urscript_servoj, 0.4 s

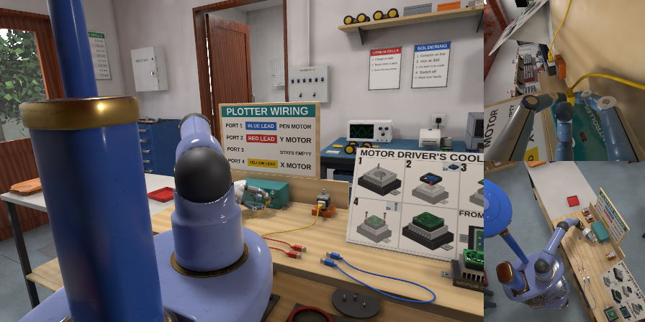R joints -41 76 -4 67 -65 83 1, 597 133 59, 39 -87 -30, 47 47 -75, 12, tips 0 -3 140, 10 16 145, 18 -10 95. Torso joints 580. Base. Camera -386 -362 485, 83 51 -24, 51 -86 -6
servoj([-0.7167, 1.3219, -0.0724, 1.1627, -1.1276, 1.4434, 0.0175])
rq_move(233)
set_thumb([0.000, -0.003, 0.140])
set_index([0.010, 0.016, 0.145])
set_middle([0.018, -0.010, 0.095])
set_torso([0.580])
set_base([0.000, 0.000, 0.0000])

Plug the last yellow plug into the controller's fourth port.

servoj([-0.6214, 1.1462, -0.0025, 1.2923, -0.9621, 1.2875, 0.2842])
rq_move(255)
set_thumb([0.000, 0.010, 0.132])
set_index([-0.002, -0.003, 0.134])
set_base([0.000, 0.000, 0.0003])
